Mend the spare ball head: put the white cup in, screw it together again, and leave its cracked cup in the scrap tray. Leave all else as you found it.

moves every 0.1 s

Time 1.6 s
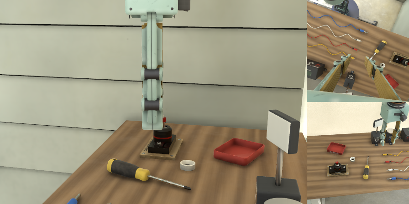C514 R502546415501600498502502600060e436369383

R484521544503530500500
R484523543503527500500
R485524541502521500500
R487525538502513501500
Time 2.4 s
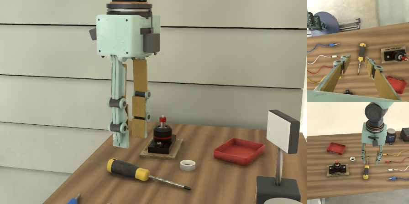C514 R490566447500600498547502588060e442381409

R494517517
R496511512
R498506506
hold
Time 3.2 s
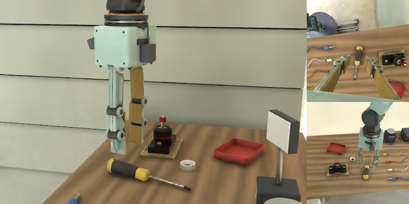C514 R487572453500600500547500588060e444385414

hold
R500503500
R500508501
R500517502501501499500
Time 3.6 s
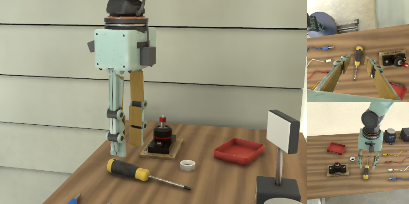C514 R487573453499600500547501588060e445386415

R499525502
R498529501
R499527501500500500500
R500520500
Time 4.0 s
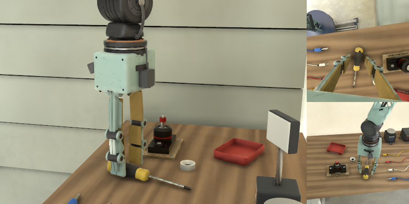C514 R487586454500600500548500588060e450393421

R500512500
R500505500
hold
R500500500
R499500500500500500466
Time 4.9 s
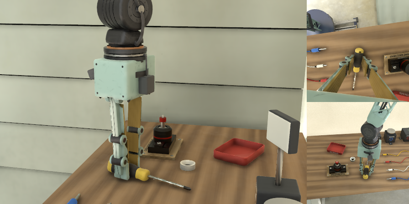C514 R487588454500600500548500588033e452395422

hold
hold
hold
R500494500
R500486500
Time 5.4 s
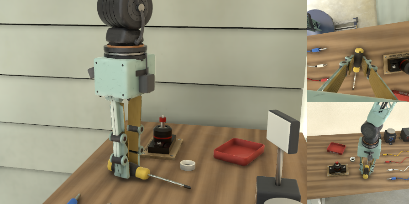C514 R487587454500600500548500588032e451395422

R499474501
R499464504500499500500
R497455507499497500500
R495452511499496500500
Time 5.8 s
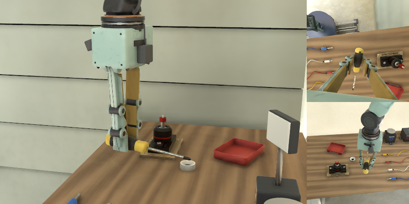C514 R486570456501600500545499589032e443385416

R491457518499496501500
R487465525500496501500
R482477534500496501500
R478486540501495502500
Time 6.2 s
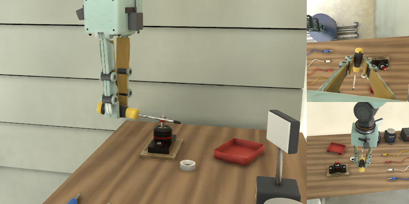C514 R480556468500600500540500592032e431378415

R478494541502495504500
R480498537503496507500
R483501529505496512500
R487503523507495515500
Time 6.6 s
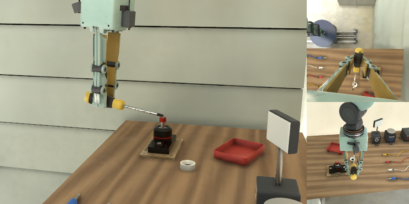C514 R471555482489599502533502594032e429381422

R490504520508495517500
R491503519508496518500
R491504518507496519500
R491504517507496519500
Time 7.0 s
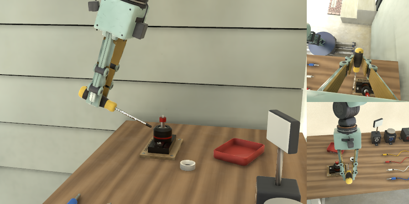C514 R466557490464593509526501597032e440389425

R493505516506497518500
R496506513505497516500
R501510509504498512500
R505512505503499508500
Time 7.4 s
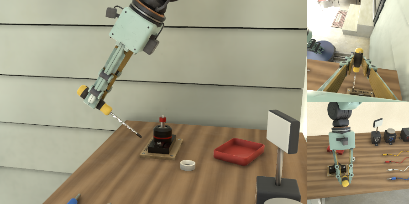C514 R465560495446584511521501598032e452401430

R509512501502500504500
R510511499
R508509498
R505506498
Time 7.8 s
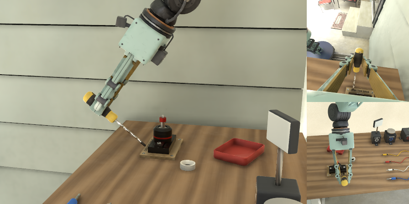C514 R469564495444582512522500598032e458407431

hold
R501500500500500500500
hold
hold
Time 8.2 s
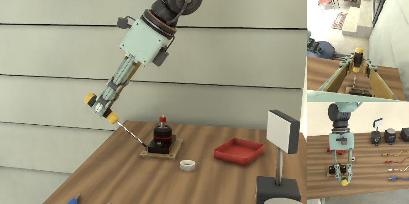C514 R469564495444582512522500598032e459407431

R503500499
R506499498500500499500
R508494498500500497500
R509489498499500494500
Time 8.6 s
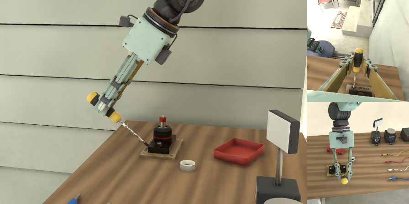C514 R471563494445582513522500598032e459407430

R511486498498500490500
R512486498497500489500
R514485497497499488500
R516485496497499488500
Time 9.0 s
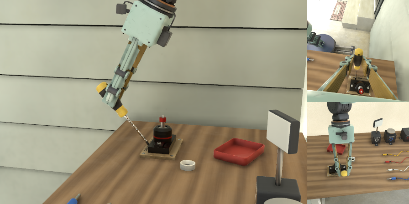C514 R477557493458590510522500598032e452399427

R517486496497500487500
R518487496497500487500
R519488496496500487500
R520489495496500487500
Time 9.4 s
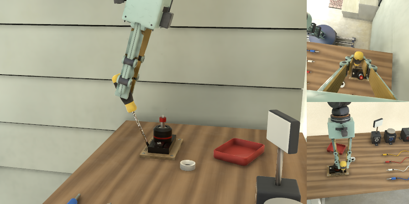C514 R485551491474596506522500598031e445392424

R520491496497500487500
R519492496497500487500
R518495496497500488500
R518496496497500488500
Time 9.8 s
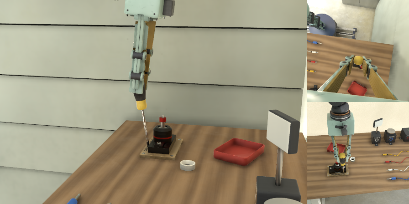C514 R493548490490599503522500598031e440388423

R517498496497500489500
R513498496497500491500
R508499498498500494500
R502499499499500496500
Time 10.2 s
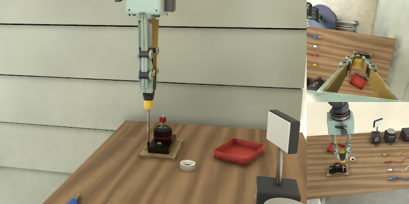C514 R498548488499600500522500598031e438386423

hold
R500500500500500498490
hold
hold
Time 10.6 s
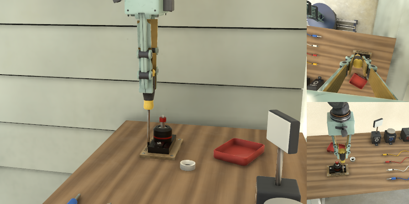C514 R498548488500600500522500598031e437386423

hold
hold
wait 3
R499496500
R498492501500503500500
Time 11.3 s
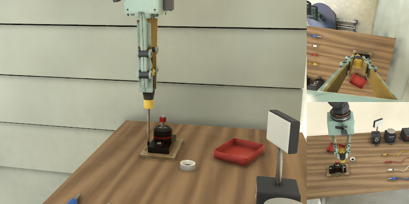C514 R498547488501600500522500597030e437386423

R498487500500511500500
R499485499500520500500
R500484497500529500500
R503486497500535500500
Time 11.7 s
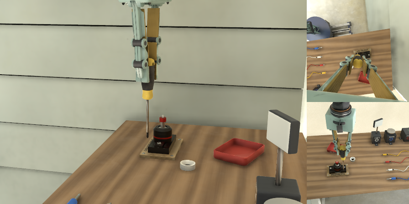C514 R497541488501600500555499584030e434383420

R506490496500537501500
R509493495500538501500
R512497494500538500500
R513499494500538500500
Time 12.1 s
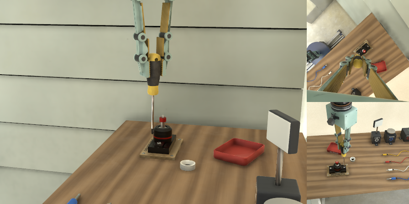C514 R502538486500600500591500541030e435382418

R512502495500539500500
R510503497500538500500
R506505498500536499500
R502506499500533499500
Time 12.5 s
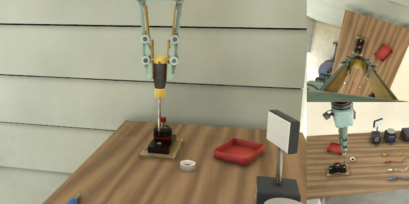C514 R505540484500600500599500485030e438384418

R500506499500525499500
R500503500500515500500
R500501500500507500500
hold
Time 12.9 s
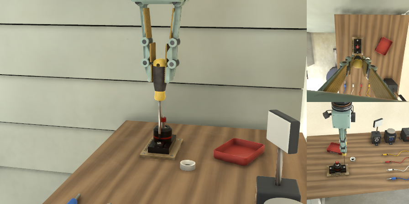C514 R505541484500600500594500465030e439384419

hold
R499503500500500500500
R499506500
R500508501
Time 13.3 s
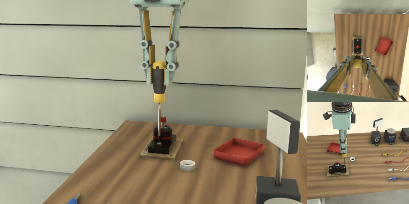C514 R505543484500600500594500465030e439385419

R500506501
R500503500
hold
R500502500
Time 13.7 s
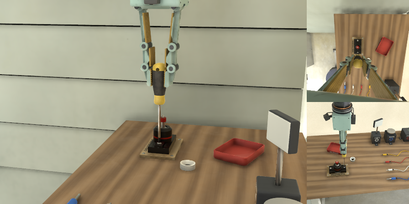C514 R505544484501600500594500465030e439385419

hold
R500502500500498500500
R500502500500483501500
R500502500500468501500
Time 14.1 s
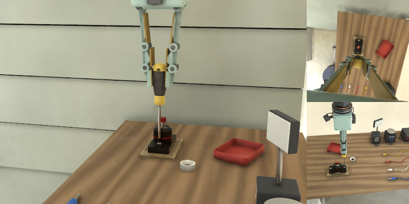C514 R505544484500600500597500475030e440385419

R500501500500461500500
R499501500500459500500
R500501500499459500500
R500501500499460500500
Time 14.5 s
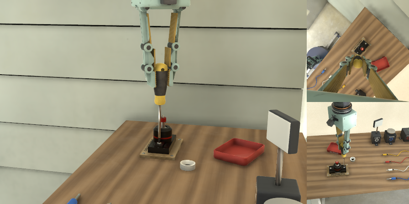C514 R505544485500600500591500542030e440385419

R499501500500460500500
R500501500499460500500
R500501500499460500500
R499501499499460500500
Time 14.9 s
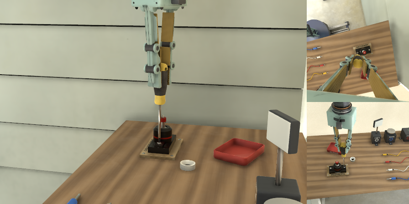C514 R505544485500600501551499586030e440385419

R499502499500460500500
R499502500499459500500
R500501500499460500500
R500501499499460500500
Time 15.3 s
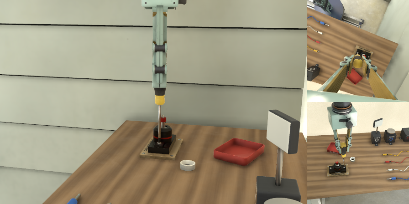C514 R505544485500600501499499600030e439385419

R500502499499460500500
R499502499499460500500
R499502499499460500500
R500502499499459500500
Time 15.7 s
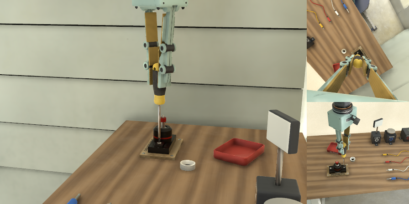C514 R505544484500600501436499577030e439385419

R500502499499459500500
R500502499499460500500
R500502499499460499500
R500502499499460500500
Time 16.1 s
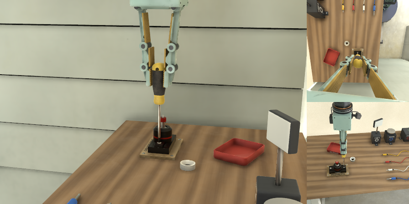C514 R505544484500600501403500526030e439385419

R500502499499460500500
R500502499499460500500
R500502499499460499500
R501502499499460499500
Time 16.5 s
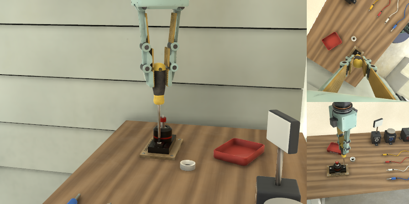C514 R505544484500600501406500466030e439385419

R501502499499459500500
R501502499499459500500
R500502499499460499500
R500502499500460499500
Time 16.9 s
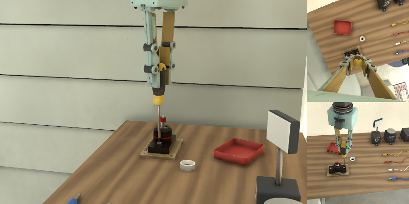C514 R505544484500600501443501418030e440385419

R501501500499465500500
R501497500499480500500
R500494500499499499500
R500494499500520499500
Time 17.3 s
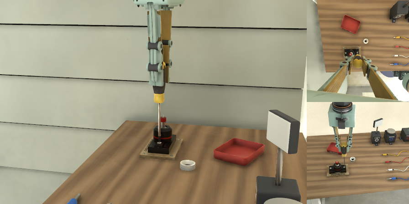C514 R505542484500600500459500409030e439385419

R500498500500534500500
R500501500500539501500
R500500501500540501500
R499500500500540500500
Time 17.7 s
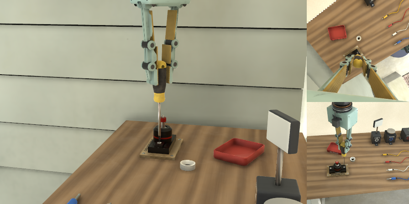C514 R505542484500600500415500447030e439385419

R499500500500540500500
R500500500500540500500
R500499501500540500500
R500499501500540500500
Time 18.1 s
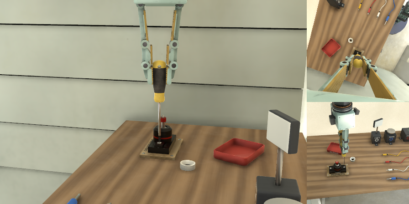C514 R505542484500600500400500506030e439384419

R500500500500540500500
R500500500500540500500
R499500500500540500500
R500500501500540500500
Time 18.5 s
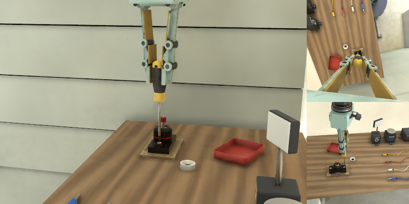C514 R505542484500600500421500562030e439384419

R500500501500540500500
R500500501500540500500
R500499500500540500500
R500499500500541500500
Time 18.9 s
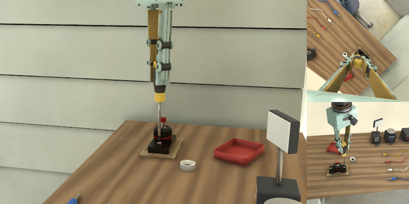C514 R505542484500600500471500596030e439385419

R500500500501541500500
R500500500501540500500
R501500500500540500500
R501500500500540501500
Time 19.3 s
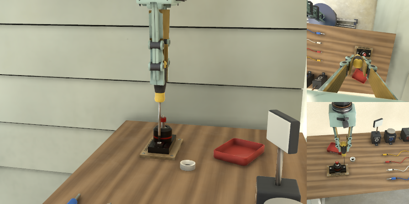C514 R505542484500600500524500597030e439384419

R501500501500540500500
R500499500500540500500
R500499500500540500500
R500500499500540500500
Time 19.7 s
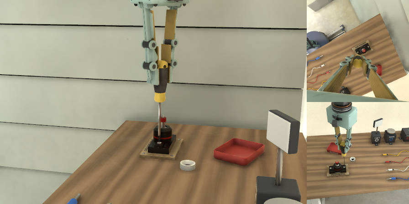C514 R505542484500600500580500560030e439385419

R500500500500540500500
R500500500500540500500
R501500500500540500500
R500500500500541500500
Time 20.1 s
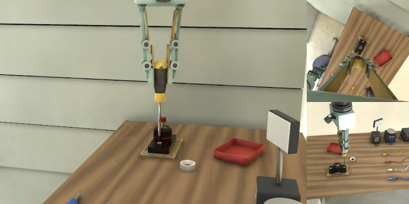C514 R505542484500600500599500510030e439385419

R500499499500540500500
R500501499500532500500
R500505500500517500500
R500507500
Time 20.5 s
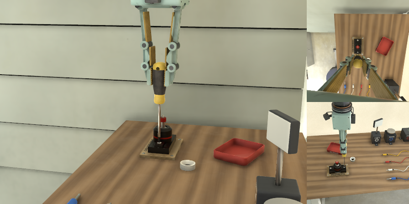C514 R505544484500600500594500465031e440385419

hold
hold
R500501500500483500500
R500502501499466500500
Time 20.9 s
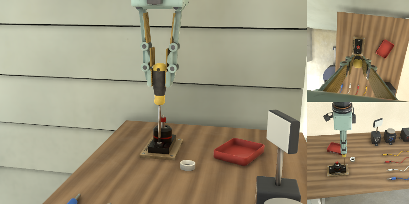C514 R505544484500600501598500482030e440385419

R500502501499459500500
R500502501500459500500
R499502500500458500500
R499502500500459500500
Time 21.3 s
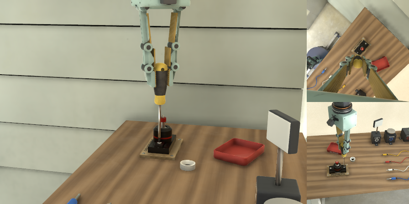C514 R505544484500600501591499542030e440385419

R499502500499459500500
R500502500500459500500
R499502499500459500500
R499502500499459500500
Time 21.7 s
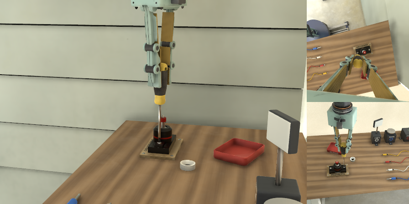C514 R505544484500600501557499582030e439385419

R499502500499459500500
R500502500499458500500
R500502499499458501500
R499502499499459500500
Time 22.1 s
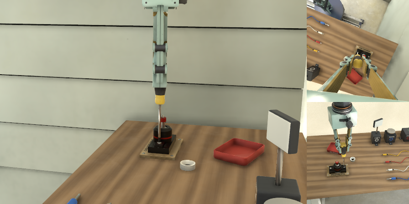C514 R505544485500600501492499600030e440385419

R499502499499459500500
R499502499499459500500
R500502499499459500500
R500502499499459500500
